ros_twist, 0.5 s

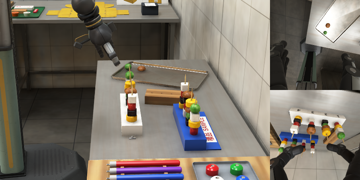R 331 -693 228, 44 1 -90, -8 100 -3, 51, tips 0 -35 131, 23 102 129, 0 34 133, -23 101 131. L 483 -54 404, 0 0 -100, 0 -100 0, 126, tips 0 76 145, 23 -74 147, 0 -74 147, -23 -74 147. Base. Camera 111 -2166 717, 18 91 -37, 98 -19 0

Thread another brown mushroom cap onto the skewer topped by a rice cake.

right_twist: {linear: {x: -0.095, y: 0.032, z: 0.013}, angular: {x: 0.03, y: -0.22, z: -0.41}}
right_gripper: {position: 0.051}
right_thumb: {thumb_x: 0.000, thumb_y: 0.000, thumb_z: 0.000}
right_index: {index_x: 0.000, index_y: 0.000, index_z: 0.000}
right_middle: {middle_x: 0.000, middle_y: 0.000, middle_z: 0.000}
right_ring: {ring_x: 0.000, ring_y: 0.000, ring_z: 0.000}
left_twist: {linear: {x: 0.000, y: 0.000, z: 0.000}, angular: {x: 0.00, y: 0.00, z: 0.00}}
left_gripper: {position: 0.126}
left_thumb: {thumb_x: 0.000, thumb_y: 0.000, thumb_z: 0.000}
left_index: {index_x: 0.000, index_y: 0.000, index_z: 0.000}
left_middle: {middle_x: 0.000, middle_y: 0.000, middle_z: 0.000}
left_ring: {ring_x: 0.000, ring_y: 0.000, ring_z: 0.000}
cmd_vel: {linear: {x: 0.000, y: 0.000}, angular: {z: 0.000}}
